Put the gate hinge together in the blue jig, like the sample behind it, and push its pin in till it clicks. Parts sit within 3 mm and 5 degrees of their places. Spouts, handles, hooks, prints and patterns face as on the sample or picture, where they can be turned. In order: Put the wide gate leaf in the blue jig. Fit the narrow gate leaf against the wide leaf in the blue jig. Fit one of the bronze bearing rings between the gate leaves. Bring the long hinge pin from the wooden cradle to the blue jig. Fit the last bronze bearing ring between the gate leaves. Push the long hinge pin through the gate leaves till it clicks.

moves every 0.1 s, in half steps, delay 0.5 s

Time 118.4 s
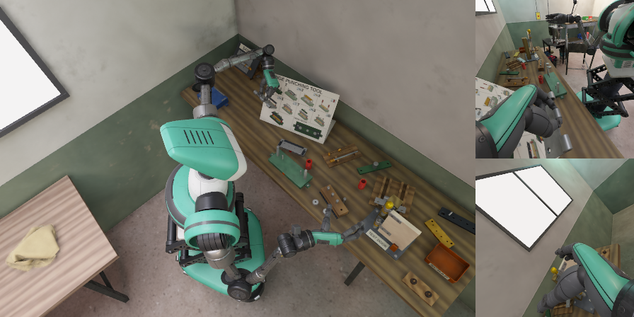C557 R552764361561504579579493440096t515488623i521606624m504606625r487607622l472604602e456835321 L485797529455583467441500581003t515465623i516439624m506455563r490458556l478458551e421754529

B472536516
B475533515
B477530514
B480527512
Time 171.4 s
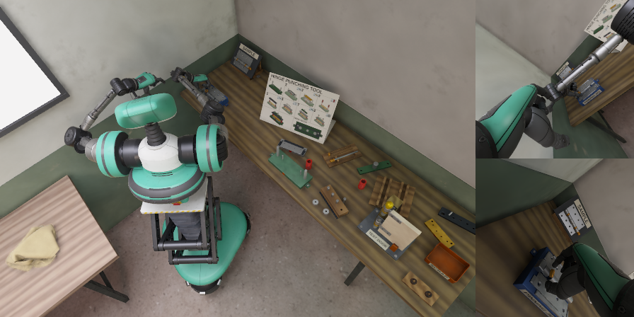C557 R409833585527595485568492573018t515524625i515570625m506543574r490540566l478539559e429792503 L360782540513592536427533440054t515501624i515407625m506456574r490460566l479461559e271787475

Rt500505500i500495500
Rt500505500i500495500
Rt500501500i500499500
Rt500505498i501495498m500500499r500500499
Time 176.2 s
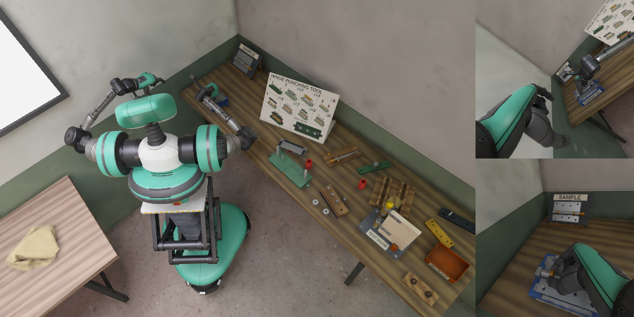C557 R410834583458577548577503563004t515533624i516561625m507544565r490541557l478541552e467818481 L360782540513592536427533440054t515501624i515407625m506456574r490460566l478461559e271787475

R498510498
R500510498
hold
hold
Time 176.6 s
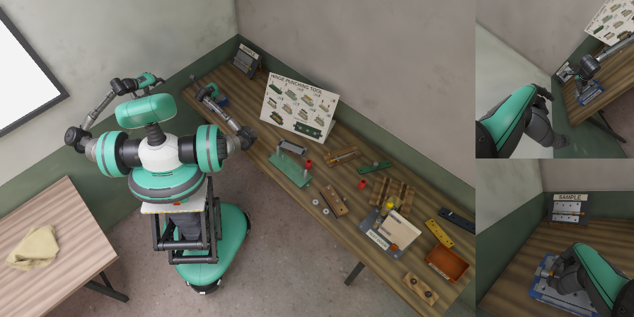C557 R410834583458577548577503563005t516533624i516561625m507545564r490542557l478541552e467818481 L360782540513592536427533440054t515501624i515407625m506456574r490460566l479461559e271787475

hold
R500500500t500504499i500496499
Rt500501500i500501500
Rt500499500
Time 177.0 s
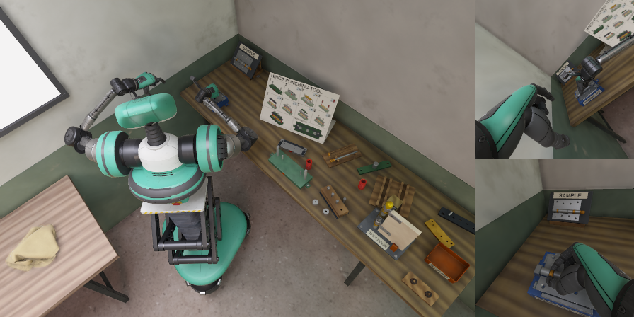C557 R410836583458577548577503563005t516533625i516561625m507545564r490542557l478541552e467819481 L360782540513592536427533440054t515501624i515407625m506456574r490460566l479461559e271787475

Rt500499500i500502500
Rt500498500i499502500
R500496502t500497500i499504500
R500488500t500493499i499508500m500500502r500499502l500499502
R500476500i500508500m500499507r500499504l500500503
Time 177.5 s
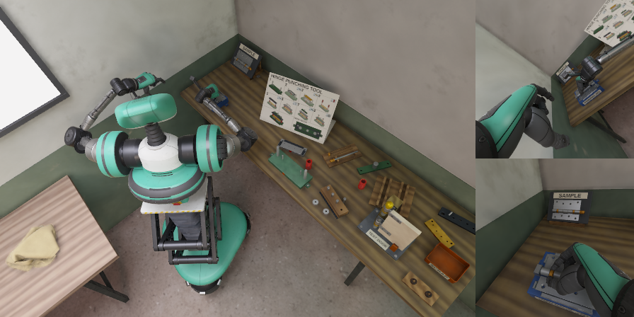C557 R410836583458577548577503563006t516532625i516562625m507545564r490542557l478541552e467819481 L360782540513592536427533440054t515501624i515407625m506456574r490460566l479461559e271787475

R502456500t500496500i500504500l500499503
R502440500498500500500i500501500m500500503l501498504
R512436497492510503500i500498500m500500502r500500502e498476524
R525438492485520507500m500500502r500500502l501499504
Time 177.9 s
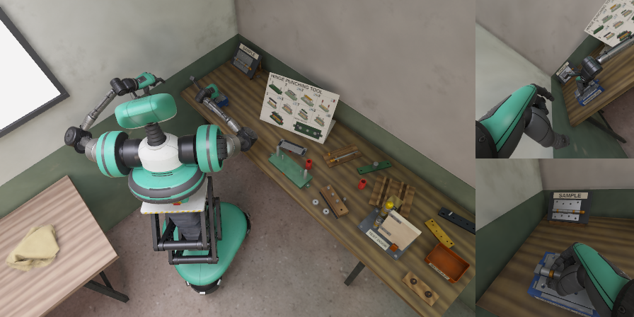C557 R410835583458577547577503563010t516530625i515564625m507545564r490542557l478541552e467819481 L360782540513592536427533440054t515501624i515407625m506456574r490460566l478461559e271787475

R533446491483526509500i500499500r500500502l500500502
R533456489481526508500m499500502r500500502l500500502
R535462489479528508500m499500502r500500502
R535460489479528508500
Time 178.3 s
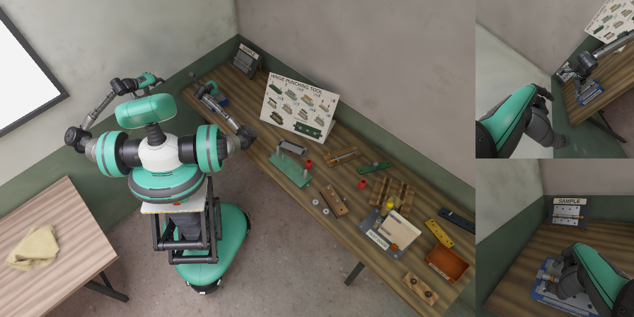C557 R410825582458578547578504562018t515524625i515570625m507544570r490541561l478539556e466816484 L360782540513592536427533440054t515501624i515407625m506456574r490460566l479461559e271787475

R535460489479528508500
R535460489479528508500m500500501r500499501e492468527
R531460491479526510500e517444530
R531460491479526510500e560400529
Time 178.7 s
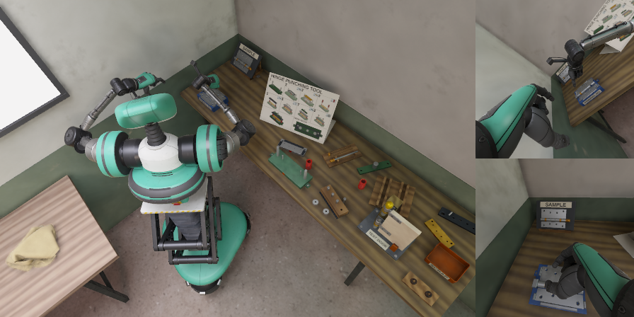C557 R417815580461581545587517546017t515524625i515569625m506544572r490541564l478539559e464812489 L360782540513592536427533440054t515501624i515407625m506456574r490460566l478461559e271787475

R535460489479528508500e570378522
R541462486477528508500e557384513
R537462487477528510500e537398507
R535462489477528510500e526408502
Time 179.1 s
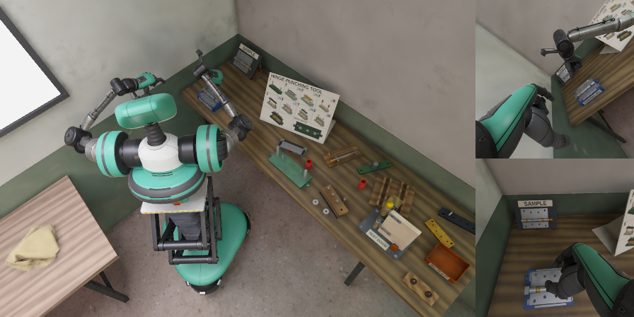C557 R425807577464585540593528524017t515524625i515569625m506544574r490541565l478539559e463804495 L360782540513592536427533440054t515501624i515407625m506456574r490460566l478461559e271787475

R533462489479526510500e518420498
R531466489481524508500e512428495
R525474492485518507500e504448498
R514482495491510505500e502468498
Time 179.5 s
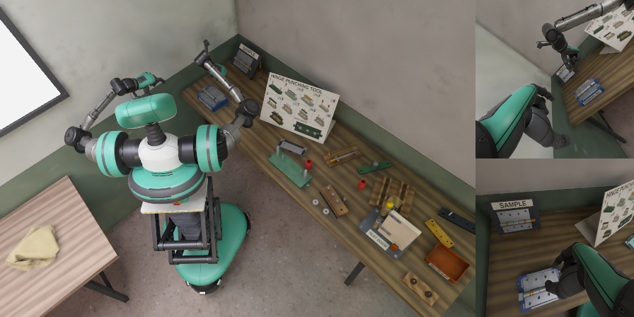C557 R432799575466588534593536500017t515524625i515569625m506543574r490540566l478539559e475780498 L360782540513592536427533440054t515501624i515407625m506456574r490460566l479461559e271787475

R506492499496504502500e500486498
Re498494502
hold
hold
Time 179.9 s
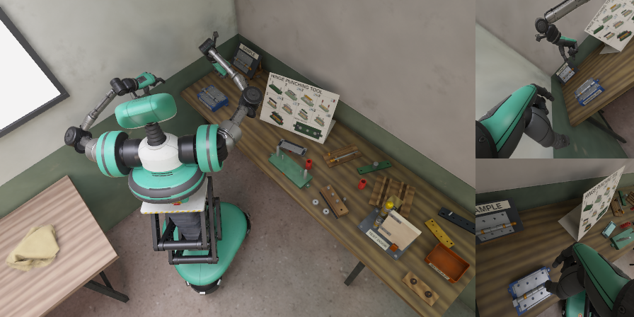C557 R439792572466590529588541477017t515524625i515569625m506543574r490540566l478539559e478766498 L360782540513592536427533440054t515501624i515407625m506456574r490460566l478461559e271787475

hold
hold
Rt500499500i500501501m500500501
Rt499492501i501510502m500501509
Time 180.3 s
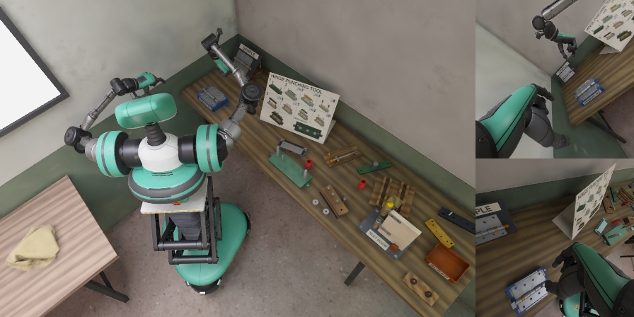C557 R441790572466590527587541473017t515524625i515569625m506543574r490540566l478539559e478764498 L360782540513592536427533440054t515501624i515407625m506456574r490460566l479461559e271787475

Rt499479502i502520502m499514535
Rt500469499i505528499m498537547
Rt501472497i507526497m498557540
Rt501482496m501545518
Ri504508498m502530503
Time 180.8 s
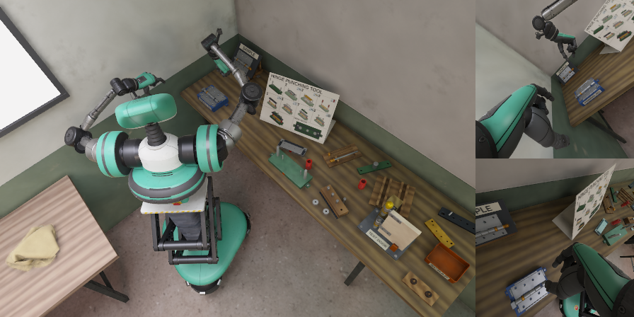C557 R441790572466590527587541473020t515523625i515572627m506543576r490540566l478539559e478764498 L360782540513592536427533440054t515501624i515407625m506456574r490460566l479461559e271787475

Rm502513499
hold
hold
B499497495
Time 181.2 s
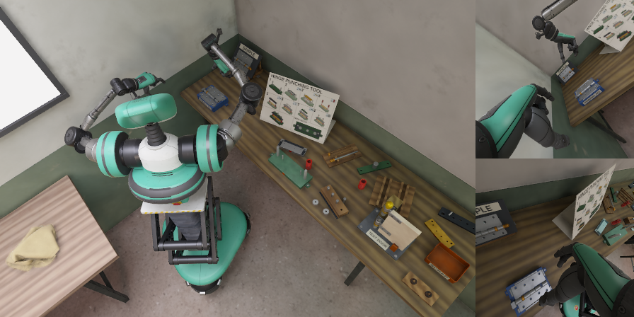C557 R441790572466590527587541473093t515491624i522604625m504594626r490540566l478539559e478764498 L360782540513592536427533440054t515501624i515407625m506456574r490460566l479461559e271787475

B497491485
B494483472
B490476460
B487469449
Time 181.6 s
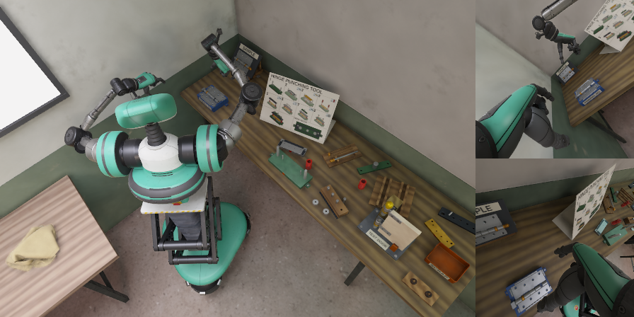C557 R441790572466590527587541473096t515488623i524606624m506606625r490540566l478539559e478764498 L360782540513592536427533440054t515501624i515407625m506456574r490460566l478461559e271787475

B485464440
B483460432
B481457426
B480454422
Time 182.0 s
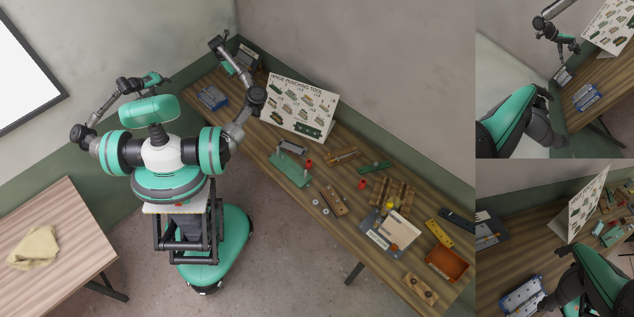C557 R457790565469590530585541467096t515488623i524606624m506606625r490540566l478539559e489764488 L375782539516592535423534446054t515501624i515407625m506456574r490460566l478461559e281787481

B479453421
B479454421
B481456424
B483458429
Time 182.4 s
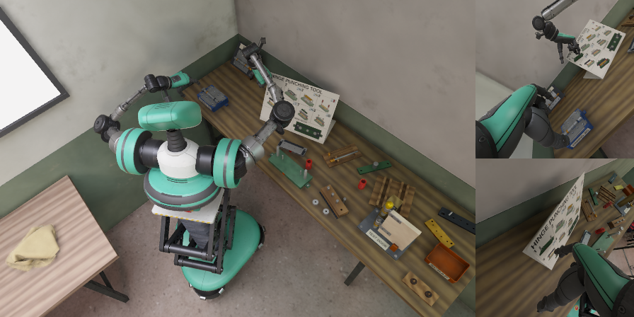C557 R501790541475590535577541451096t515488623i524606624m506606625r490540566l478539559e517764459 L415782531522592531414533462054t515501624i515407625m506456574r490460566l478461559e312787492

B484462437
B486468445
B489474455
B493480467
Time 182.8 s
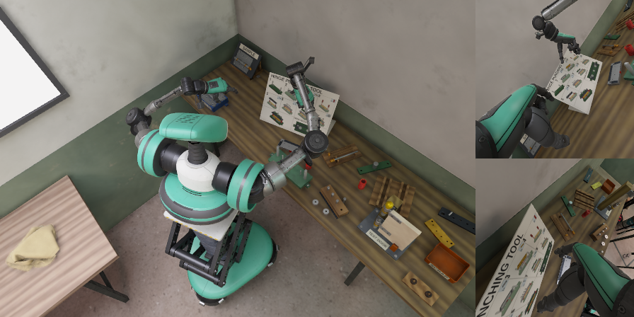C557 R546790501483590540564541435096t515488623i524606624m506606625r490540566l478539559e542764418 L460782511528592525407533483054t515501624i515407625m506456574r490460566l479461559e350787497

B496488480
B498495492
hold
hold
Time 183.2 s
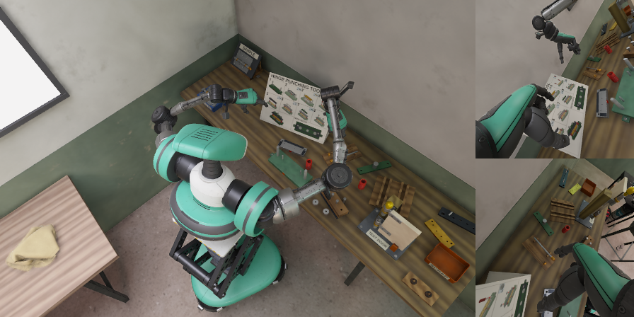C557 R571790466490590543552542425096t515488623i524606624m506606625r490540566l478539559e554764385 L488782490532592521406533498054t515501624i515407625m506456574r490460566l479461559e377787495

hold
hold
hold
hold
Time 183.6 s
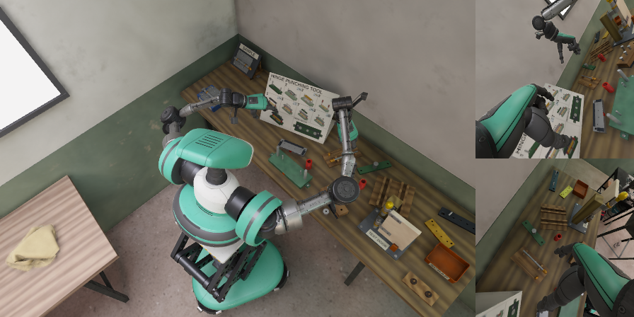C557 R576790459492590543549541423096t515488623i524606624m506606625r490540566l478539559e556764378 L494782486533592519406533502054t515501624i515407625m506456574r490460566l478461559e383787494

hold
hold
R502510500t500504501i500499500m500499500
R504522498500502502500t500513502i500493501m500493500e502500498
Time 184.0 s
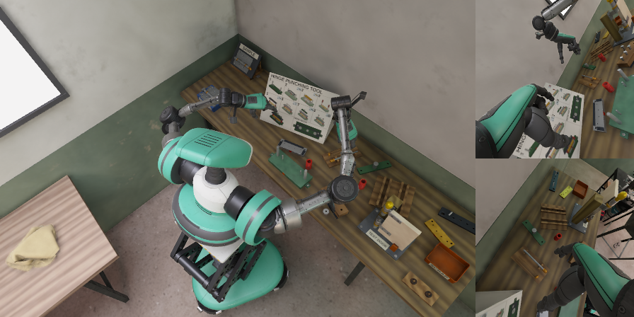C557 R576790459492590543549541423096t515488623i524606624m506606625r490540566l478539559e556764378 L494782486533592519406533502054t515501624i515407625m506456574r490460566l479461559e383787494

R506542499497506506500t500518502i500488501m500488500e503496494
R510560499497510506500i500486501m500488500e502496498
R514580499495512508500t499512500i500488500m500488500e500514500
R516588499497512510500t499512500i500489500m500488500e500528504
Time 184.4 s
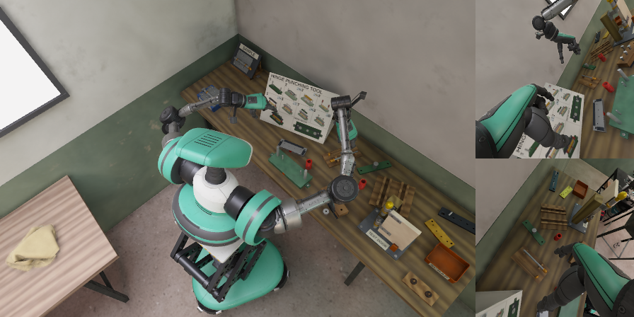C557 R576791459492590543549541423096t515488623i524605624m506606625r490540566l478539559e556764378 L493782486533592519406533502054t515501624i515407625m506456574r490460566l478461559e383787494

R514596499497512510500t500514500i500489500m500488500e499538510
R514594499495512508500t500513500i500489500m500488500e495538508
R514584499495510508500t500510500i500488500m500488500e493534511
R512570499497508508500t500508500i500488500m500488500e493528513
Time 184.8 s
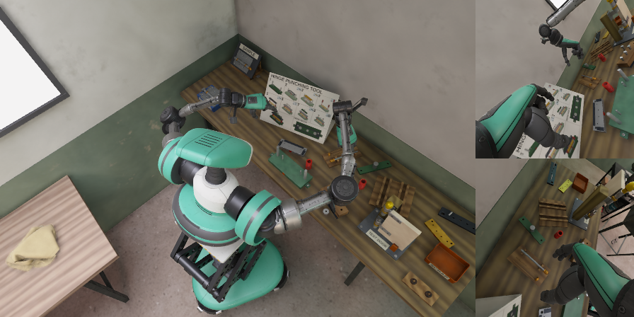C557 R578803459491591541543541420070t515506625i524590626m506593625r490540566l478539559e556765377 L493782486533592519406533502054t515501624i515407625m506456574r490460566l479461559e383787494

R508550499498506504500t500502500i500494500m500489500
R504530498498504502500t500503500i500494500m500495500
R502514500t500502499i500498499m500500499
R500504500500502500500t501507498i500495499m500499499r500500498l501501499
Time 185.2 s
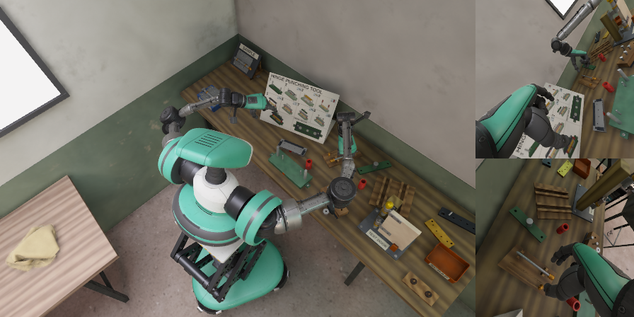C557 R581823459488591540533541415041t515521625i524576626m506578625r490540566l478539559e555772380 L493782486533592519406533502054t515501624i515407625m506456574r490460566l479461559e383787494

Rt500501500i500499500m500498500r500500501l501500500
Rr500500501
Rr500500501l500500501
hold
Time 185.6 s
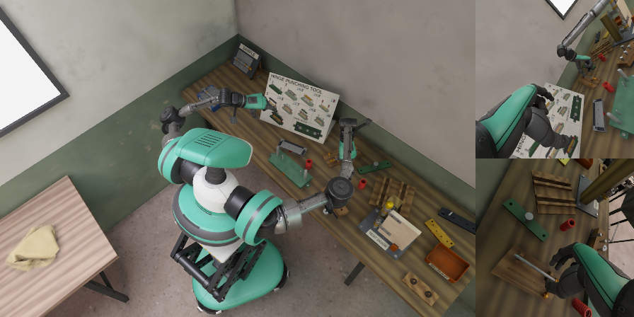C557 R582830459486591539529541414028t515526625i524568625m506569625r490540566l478539559e554776382 L493782486533592519406533502054t515501624i515407625m506456574r490460566l478461559e383787494

R500496498
hold
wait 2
R503508506502498500500
R507520511
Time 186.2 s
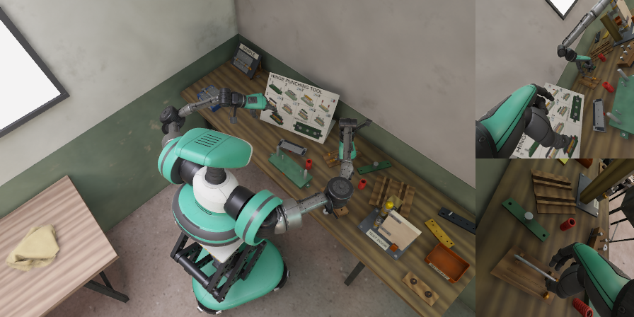C557 R582830459487591539529541414025t515527625i524567625m506567625r490540566l479539560e554776381 L493782486533592519406533502054t515501624i515407625m506456574r490460566l479461559e383787494

R505532510
R499538510
R495538510
R495534508
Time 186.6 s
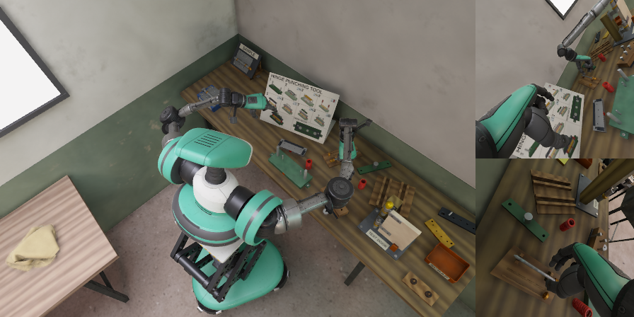C557 R583831459487591539529542414025t515527625i524567625m506567625r490540566l479539560e554776382 L493782486533592519406533502054t515501624i515407625m506456574r490460566l479461559e383787494

R498526504
R500516500
R500508500
Ri501503501
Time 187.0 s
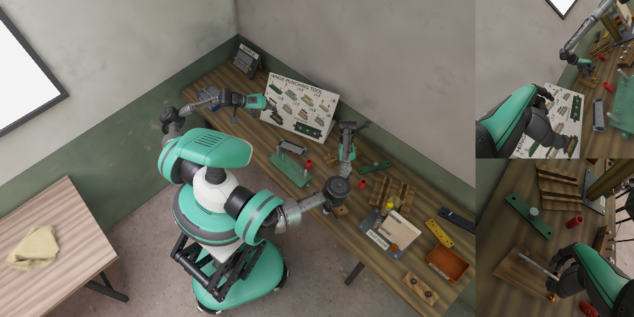C557 R583838461486591539530542414025t515527625i524567625m506567625r490540566l479539560e553779385 L493782486533592519406533502054t515501624i515407625m506456574r490460566l479461559e383787494

Rm501501501
Ri501505501m501502501
Rt500504500i500500501m500499501 Lt500496500i500504500
R500502502t500506500i500497501m500496500 Lt500490500i500509500
